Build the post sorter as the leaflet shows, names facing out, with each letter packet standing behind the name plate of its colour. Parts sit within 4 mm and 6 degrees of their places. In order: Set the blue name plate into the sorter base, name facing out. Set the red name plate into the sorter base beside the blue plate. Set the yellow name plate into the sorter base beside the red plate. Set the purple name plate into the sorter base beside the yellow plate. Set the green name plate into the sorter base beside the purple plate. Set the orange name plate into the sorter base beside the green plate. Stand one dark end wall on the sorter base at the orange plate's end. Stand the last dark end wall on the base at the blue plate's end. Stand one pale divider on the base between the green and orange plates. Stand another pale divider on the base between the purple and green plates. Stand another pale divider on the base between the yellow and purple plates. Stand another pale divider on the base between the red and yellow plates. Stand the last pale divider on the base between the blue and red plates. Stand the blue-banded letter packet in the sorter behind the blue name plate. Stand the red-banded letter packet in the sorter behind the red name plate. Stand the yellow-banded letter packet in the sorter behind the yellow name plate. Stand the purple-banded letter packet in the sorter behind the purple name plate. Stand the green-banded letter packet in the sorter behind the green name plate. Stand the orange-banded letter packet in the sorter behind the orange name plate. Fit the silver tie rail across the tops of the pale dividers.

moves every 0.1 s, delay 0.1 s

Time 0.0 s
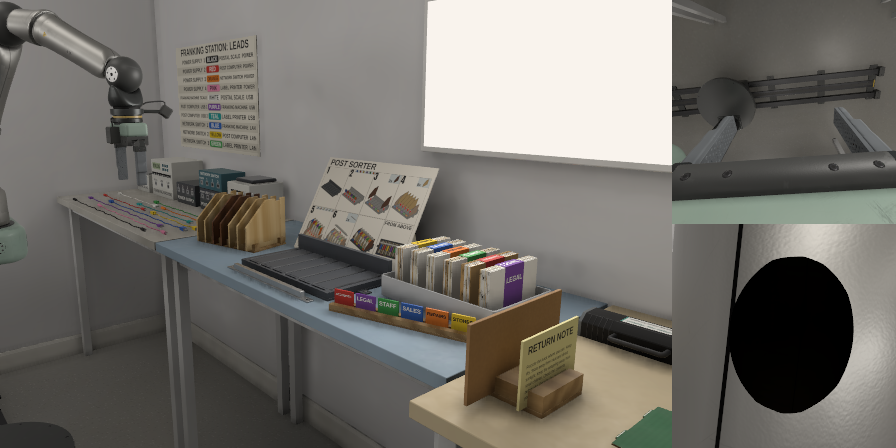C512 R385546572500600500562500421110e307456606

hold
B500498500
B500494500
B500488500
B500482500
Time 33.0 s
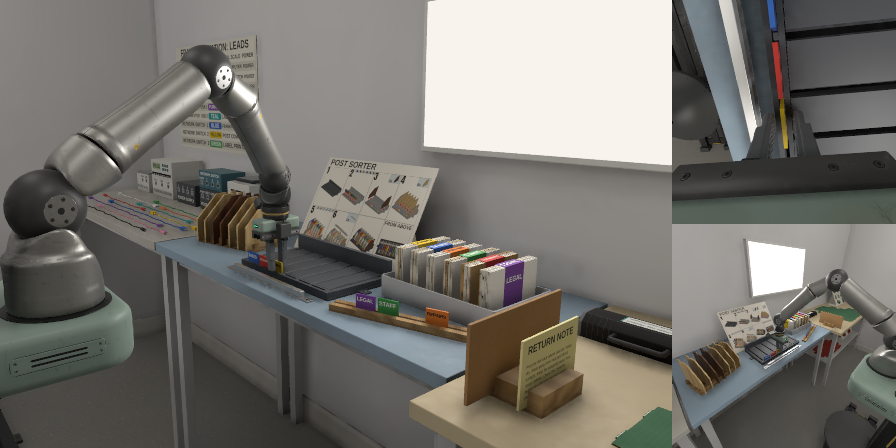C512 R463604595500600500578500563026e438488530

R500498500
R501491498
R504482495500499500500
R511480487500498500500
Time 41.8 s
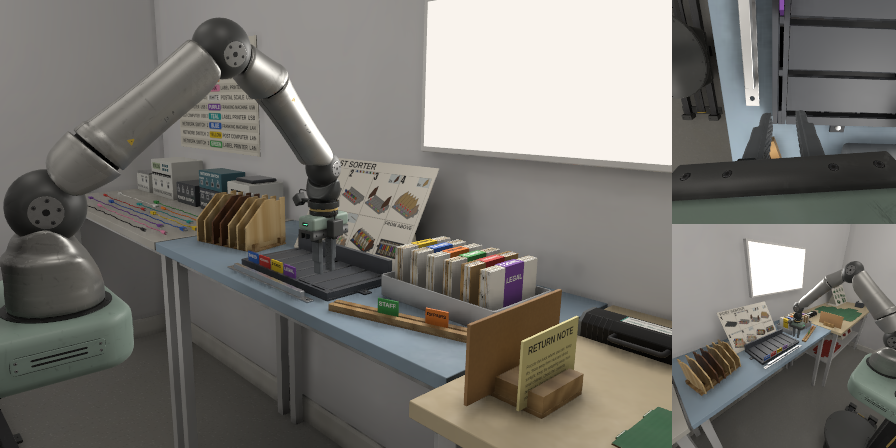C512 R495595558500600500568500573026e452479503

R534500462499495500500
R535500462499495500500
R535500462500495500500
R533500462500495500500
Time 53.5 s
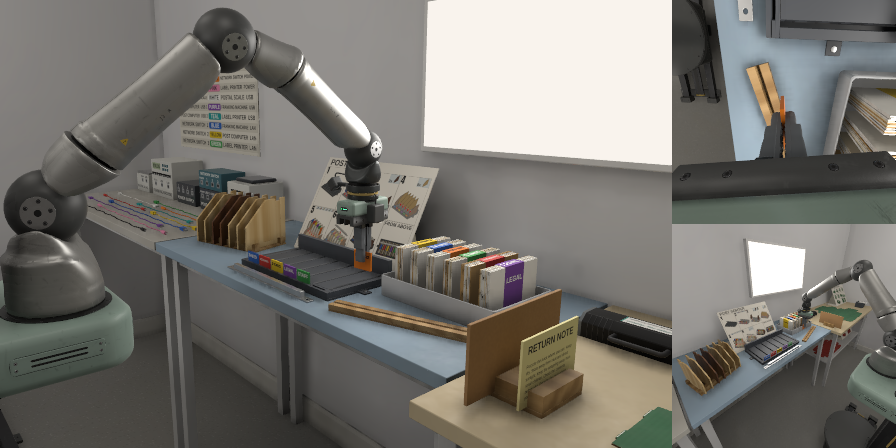C512 R511583543500600500570500572003e454477491

R463506535500505500500
R465513532500505500500
R473524525500504501500
R481531517500502501500
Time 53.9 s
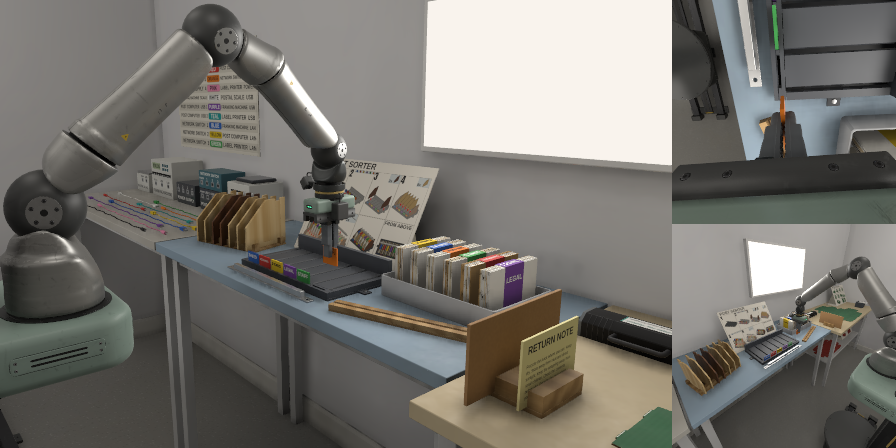C512 R494586558501600500576500565003e448475501

R491529509
R496521503
R499511500
hold
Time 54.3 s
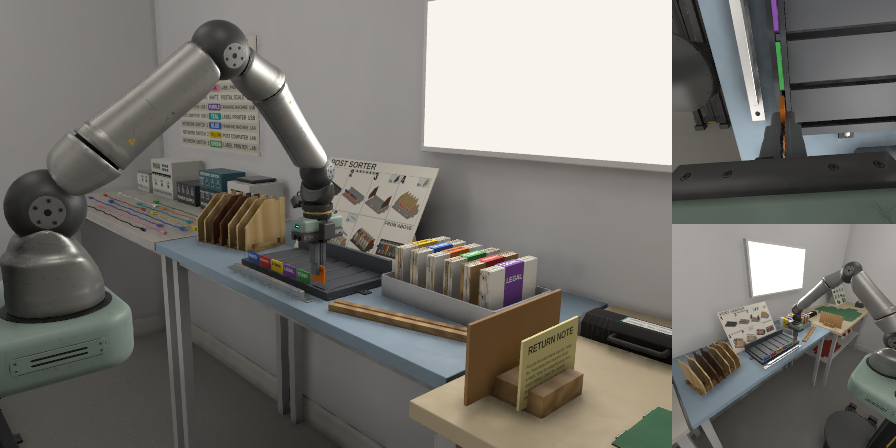C512 R489598563500600500577501564003e450480507

R500500500500501500500
hold
hold
hold
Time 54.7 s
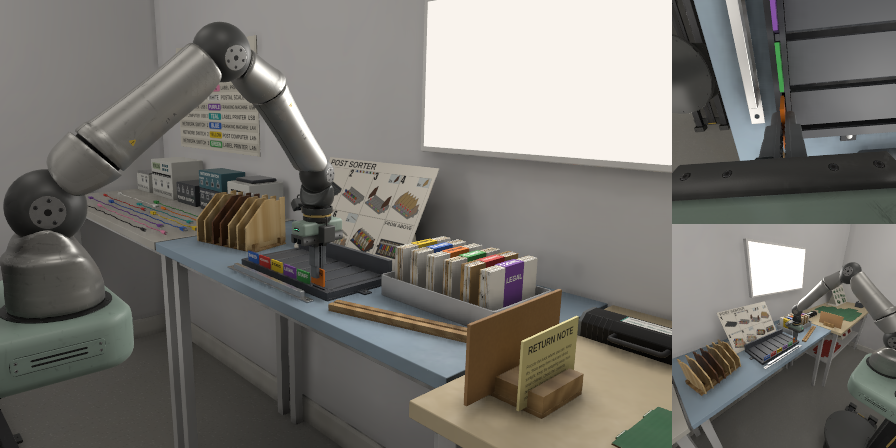C512 R489599563500600500578500563003e450480507

R500501500
R500503501500500499500
R500504501
R500505500
R500506500
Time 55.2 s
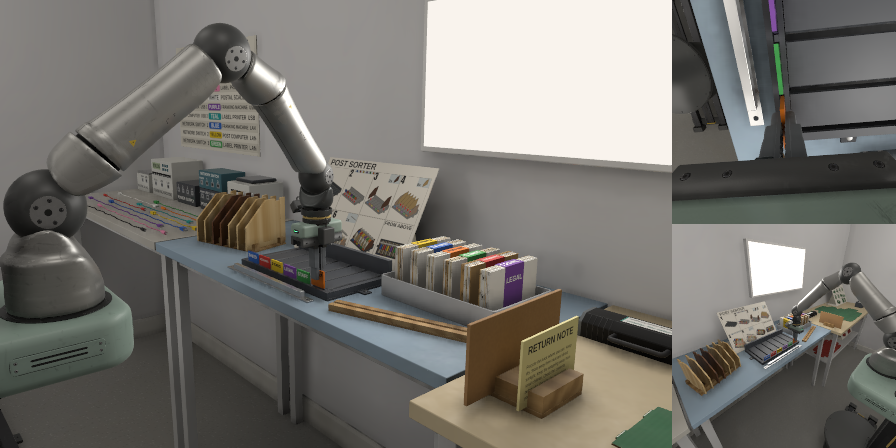C512 R489600563501600500578500563003e450481508

R500506500
R500505500
R500505500
R500505500
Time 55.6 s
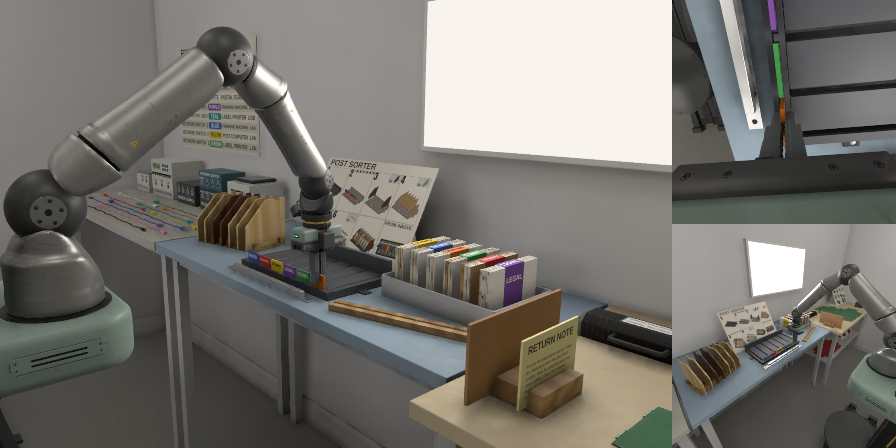C512 R489603563501600500578500563003e451482509

R500503500
R500501500
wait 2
R500500500500500500523
hold
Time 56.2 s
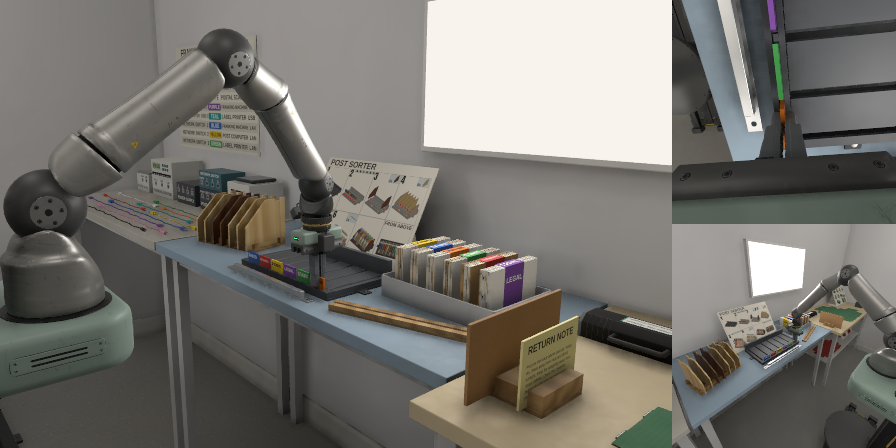C512 R489604563501600500578500563003e452483509

hold
hold
R500495500
R500485500
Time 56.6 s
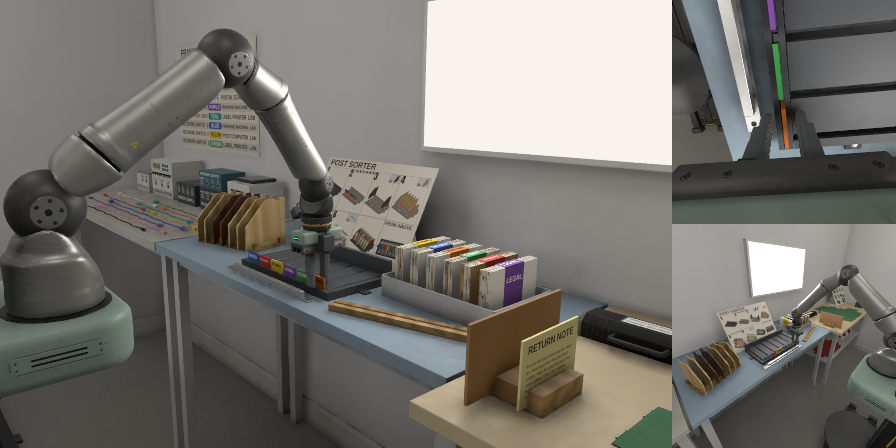C512 R489604563501600500578500563026e452483509

R499471501
R499458503501502500500
R497451508502506500500
R494451514502511501500
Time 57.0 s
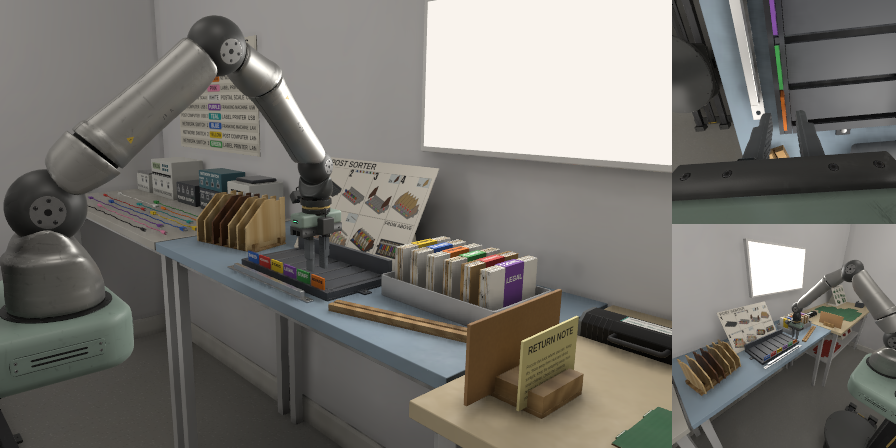C512 R489592564501600501578499562026e448477506

R492459519503514501500
R491472523504516500500
R491484524504518500500
R491494524505518500500
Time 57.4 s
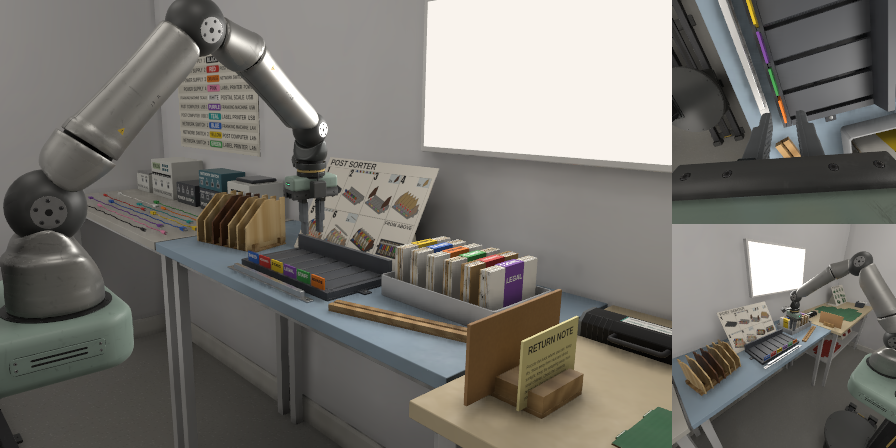C512 R485574572501600505589497545026e440470505

R491499524505518500500
R490499525504518500500
R491500525504518500500
R490500524505518500500
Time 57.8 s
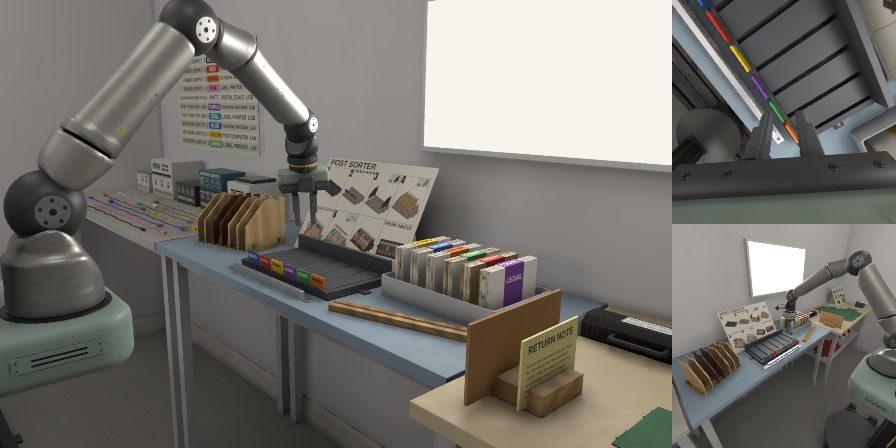C512 R481572583503599511598495517026e436470510

R491500523505518500500
R490500524505518500500
R491500524505518500500
R491500524504518500500
